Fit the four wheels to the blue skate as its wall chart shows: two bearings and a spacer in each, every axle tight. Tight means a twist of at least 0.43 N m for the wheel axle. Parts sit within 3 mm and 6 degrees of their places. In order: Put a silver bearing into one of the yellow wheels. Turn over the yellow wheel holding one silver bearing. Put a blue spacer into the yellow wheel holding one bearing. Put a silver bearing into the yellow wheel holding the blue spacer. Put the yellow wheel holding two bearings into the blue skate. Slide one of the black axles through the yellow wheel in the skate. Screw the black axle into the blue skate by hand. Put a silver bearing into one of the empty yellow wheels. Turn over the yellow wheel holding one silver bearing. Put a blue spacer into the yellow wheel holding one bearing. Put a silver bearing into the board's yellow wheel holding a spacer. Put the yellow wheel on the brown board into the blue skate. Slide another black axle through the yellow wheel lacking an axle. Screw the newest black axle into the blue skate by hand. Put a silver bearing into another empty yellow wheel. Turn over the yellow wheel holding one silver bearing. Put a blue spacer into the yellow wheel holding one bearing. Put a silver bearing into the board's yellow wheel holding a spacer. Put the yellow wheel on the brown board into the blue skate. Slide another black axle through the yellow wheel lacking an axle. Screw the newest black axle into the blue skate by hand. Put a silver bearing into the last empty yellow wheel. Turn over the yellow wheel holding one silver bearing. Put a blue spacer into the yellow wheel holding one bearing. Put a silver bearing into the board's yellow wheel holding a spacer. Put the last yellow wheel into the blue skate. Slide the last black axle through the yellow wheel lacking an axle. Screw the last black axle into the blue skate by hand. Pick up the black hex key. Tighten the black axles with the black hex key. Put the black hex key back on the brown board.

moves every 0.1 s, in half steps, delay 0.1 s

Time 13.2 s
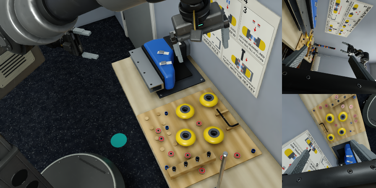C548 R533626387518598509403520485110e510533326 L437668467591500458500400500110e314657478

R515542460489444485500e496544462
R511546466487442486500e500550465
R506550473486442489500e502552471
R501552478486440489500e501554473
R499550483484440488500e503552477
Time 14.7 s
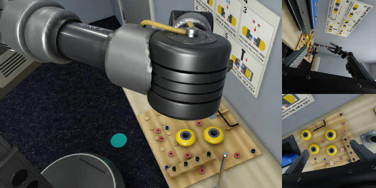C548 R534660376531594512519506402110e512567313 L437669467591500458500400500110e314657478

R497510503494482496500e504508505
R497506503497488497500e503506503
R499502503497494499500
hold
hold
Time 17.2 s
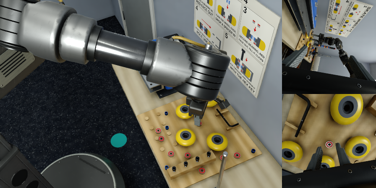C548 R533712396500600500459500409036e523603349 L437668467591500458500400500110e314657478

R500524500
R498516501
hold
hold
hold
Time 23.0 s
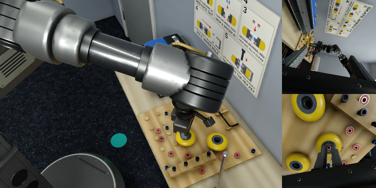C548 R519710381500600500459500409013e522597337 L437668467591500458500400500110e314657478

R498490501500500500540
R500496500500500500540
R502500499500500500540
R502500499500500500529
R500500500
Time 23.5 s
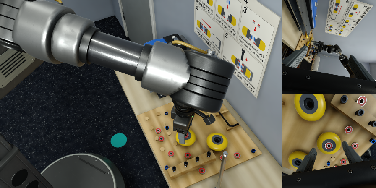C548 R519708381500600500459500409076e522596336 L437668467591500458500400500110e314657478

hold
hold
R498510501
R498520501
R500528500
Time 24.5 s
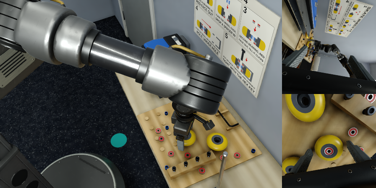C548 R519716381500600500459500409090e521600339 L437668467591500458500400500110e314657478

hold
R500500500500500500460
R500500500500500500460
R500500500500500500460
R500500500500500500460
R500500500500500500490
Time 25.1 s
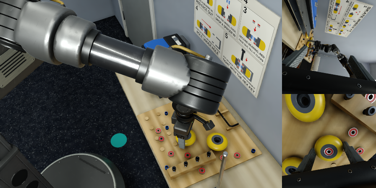C548 R519716381500600500459500409071e521601339 L437668467591500458500400500110e314657478

R500500500500500500490
R500500500500500500490
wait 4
R498478501 L500500500500500500460
R495452509 L502500499501500502460
R479426531 L508504494500500500460
R464408556 L519508485500500500460
R450402584e517488543 L546520466500500500460
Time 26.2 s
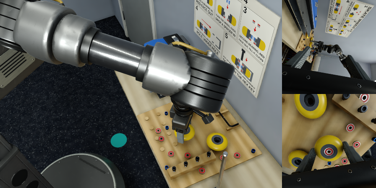C548 R517707384500600500459500409071e522596337 L438669466591500458500400500089e315657477

R438408602e521504576 L572530450500500500472
R435430610e519516607 L585536440
R436454612e517512631 L589538439501498502500
R433476611e511496648 L584538438
R431490610e502482657 L579534441
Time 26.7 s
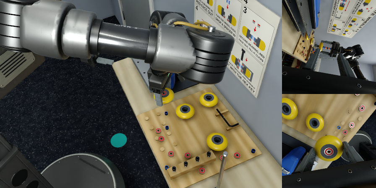C548 R501686410500600500459500409071e526597359 L457677453591500459500400500046e333661470

R436496603e490476649 L559526456
R444498591e482472631 L537516475
R459498564e480482592 L517508488
R474498540e485496550
R488498518e494498520
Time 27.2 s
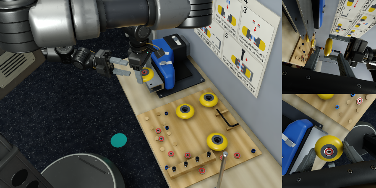C548 R486684435500600499459500409071e524591395 L471683443591500459500400500046e348661463

Re498500505
hold
L500500500
L502500499
L511500495
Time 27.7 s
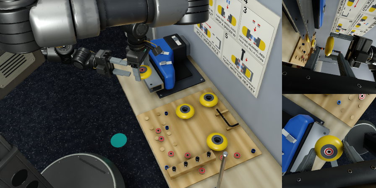C548 R484684437500600500459500409071e523591398 L471683443591501459500400500046e348661463

L524498489
L540500482
L551500477
L544498480
L527500486
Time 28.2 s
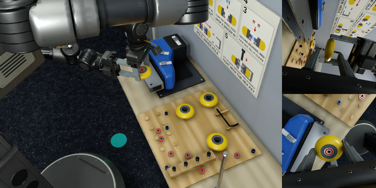C548 R484684437500600500459500409071e523591398 L479683440591500459500400500046e357658461

L511500495
L504498498
hold
L500500500500500500460
L498500501500500500460
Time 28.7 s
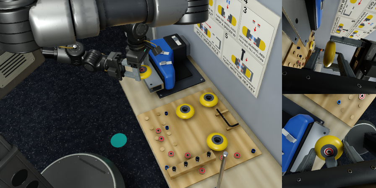C548 R484684437500600500459500409071e523591398 L483683438591500459500400500046e361657459

L498500501500500500460
L500500500500500500460
L500500500500500500470
hold
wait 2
R498500501500500500523
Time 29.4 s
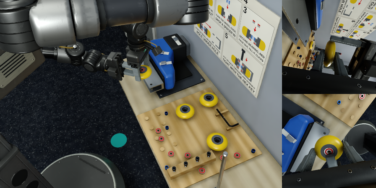C548 R484684437500600500459500409071e523591398 L483683438591500459500400500024e361657459

hold
hold
L500498500505500498500
L500498500528500485500
L500498500554500474500
L500500500580500464500
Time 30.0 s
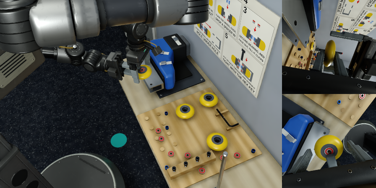C548 R484684437500600500459500409094e523591398 L483683438591500459496401491024e361657460

L499500498597500457500e499488533
L498500501603500452500
L498498501605500451500
R499498498 L500498500605500451500
L500500500603500452500
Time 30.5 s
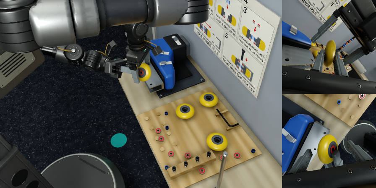C548 R484684437500600500459500409094e523591398 L483683438591500459464453419024e361654468

L500500500603500452500
L499500498606498453500e514480527
L499500498606498453500
L500498500605500451500
L500498500605500451500
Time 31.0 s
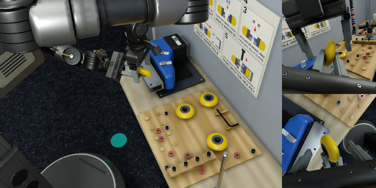C548 R484684437500600500459500409094e523591398 L483683438591500459467557425024e364649475

L500498500601500453500
L500500500582500463500
R500500500500500500460 L500500500560500473500
R498500501500500500460 L500498500532500484500
R498500501500500500460
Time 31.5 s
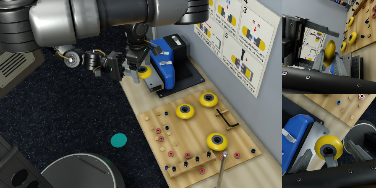C548 R484684437500600500459500409094e523591398 L483683438591500459498600496024e369644478

R500500500500498500460 L499500498500500500500
R499500498500500500490
R499500498500500500490
R500500500500500500490
hold
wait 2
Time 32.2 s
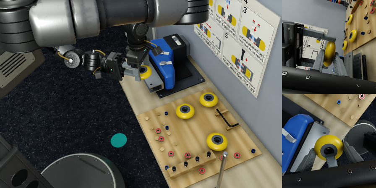C548 R484684437500600500459500409071e523591398 L483683438591500459500600500024e369644478

hold
L498500501500500500522
hold
hold
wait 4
L482500508
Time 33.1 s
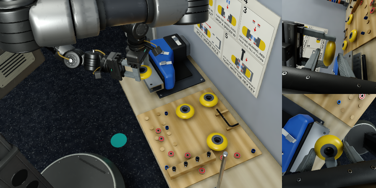C548 R484684437500600500459500409071e523591397 L483683438591500459500600500046e369644478

R501498497499498498500 L462500517e472496535
R510498487499492498500 L437500530e451494552
R520498471500482500500 L417498544e433492561
R540498443501468502500 L404500554e417490565
R558500415502456499500 L399502558e414488562
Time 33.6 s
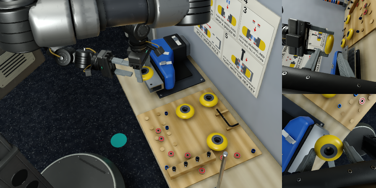C548 R487684434500600500465500406071e524591394 L470683444591500459500600500046e359643488

R568500402502448499500 L404502560e417484555
R573500398500444500500 L406502564
R572508400500444500500 L411502561
R570520401500444500500 L420502557
R567544404500446500500 L440502542
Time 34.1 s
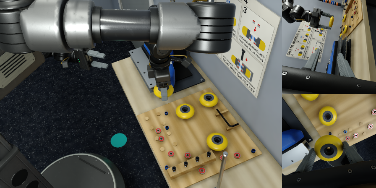C548 R505685409500600500512500401071e529586361 L444684460591500459500600500046e336639502

R561570416500450500500 L465500524
R547588438499462498500 L485500511
R529592463501476497500e496528506 L497502503498500501500
R513582485502488499500
R503568497 L498500501
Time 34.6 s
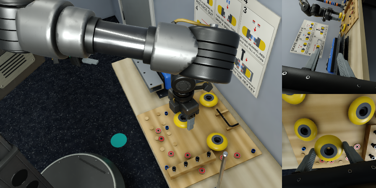C548 R519704389500600500549500413071e526590347 L435684467591500459500600500046e328637505

R496546502
R496524502
R498510501
R498506501500498500519
hold
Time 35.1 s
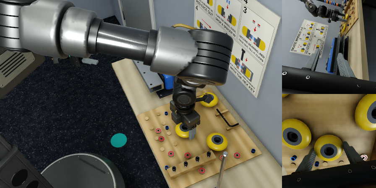C548 R519716389500600500551500414071e526596352 L435684467591500459500600500046e328637505

R498500501500500500500
R500498500
hold
hold
hold
R500478500
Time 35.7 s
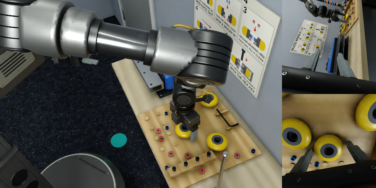C548 R519716389500600500551500414090e526596352 L435684467591500459500600500046e328637505

R496454502
R476432504500502500500
R450422511500502500460
R421440535500506500460
R407470561498508501460e510512572
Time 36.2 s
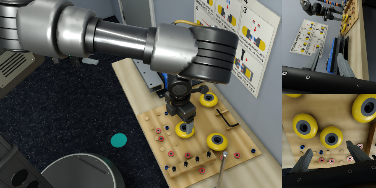C548 R514702390500600501551501414088e526590347 L435684467591500459500600500046e328637505

R439512580498508501460
R486544587500508500467
R508550562500506500500
R513536534500504500500
R508518512
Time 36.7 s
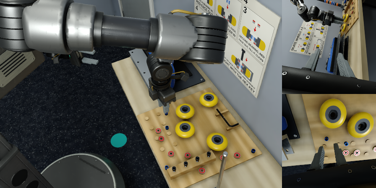C548 R502706409500600500544500410026e527597367 L435684467591500459500600499046e328637505

hold
hold
hold
R502510499
R502520499
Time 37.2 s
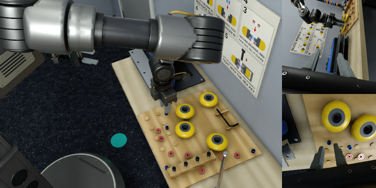C548 R503708410500600500544500410026e526599369 L435684467591500459500600500046e328637505

R499526498
R498528501
R498524501
R500514500
R502506499
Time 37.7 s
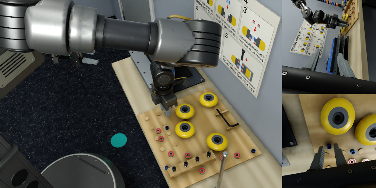C548 R503715410500600500544500410026e525603370 L435684467591500459500600500046e328637505

hold
hold
R500500500500500500474
hold
hold
hold
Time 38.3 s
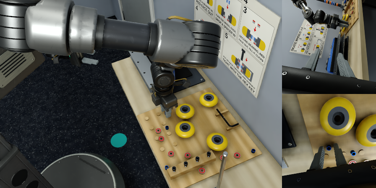C548 R503716410500600500544500410020e525603371 L435684467591500459500600500046e328637505

hold
hold
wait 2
R504480494
R511460484
R529448461
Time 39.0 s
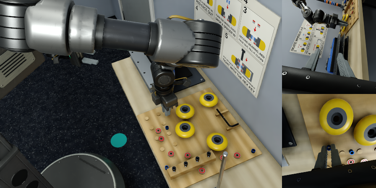C548 R504713409500600501544500410011e525602370 L435684467591500459500600500046e328637505

R546450436
R556472425
R555498423e497472434
R544510441
R527512466
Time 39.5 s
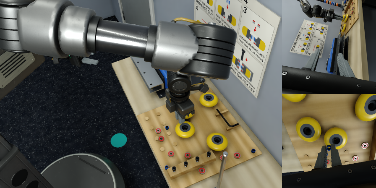C548 R517706392500600500544500410011e526592351 L435684467591500459500600500046e328637505

R512508484
hold
hold
hold
hold
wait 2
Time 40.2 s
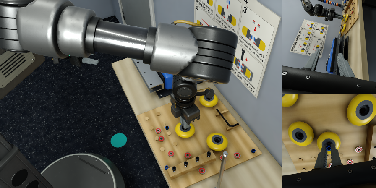C548 R520707389500600500544500410011e526591348 L435684467591500459500600500046e328637505

R498506501
R498512501
R500516500
R500516500
R500512500
R500506500
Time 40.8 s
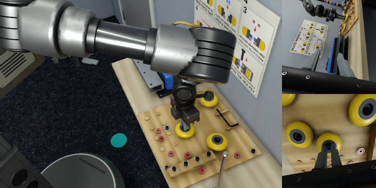C548 R519710389500600500544500410011e526593349 L435684467591500459500600500046e328637505

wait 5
R500500500
hold
hold
R500500500500500500514
R500500500500500500511
hold
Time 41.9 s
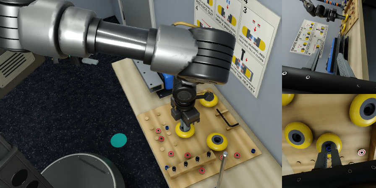C548 R520711389500600500544500410016e526593350 L435684467591500459500600500046e328637505

hold
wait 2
R494486492498502501500
R487472482498506501514
R472470456500514500500
R456478430502522499500
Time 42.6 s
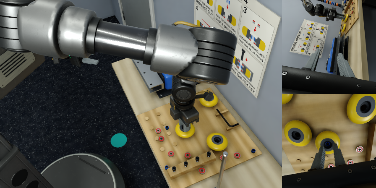C548 R518708387500600500542500409022e526592347 L435684467591500459500600500046e328637505

R446492419500526500500
R446506419500526500500
R460514439500520500500
R477514462500514500500
R490508483
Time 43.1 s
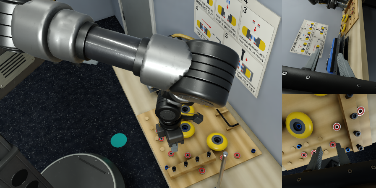C548 R506707368500600500522500402036e522588332 L435684467591500459500600500046e328637505

hold
hold
R500510500
R500522500
R498530501
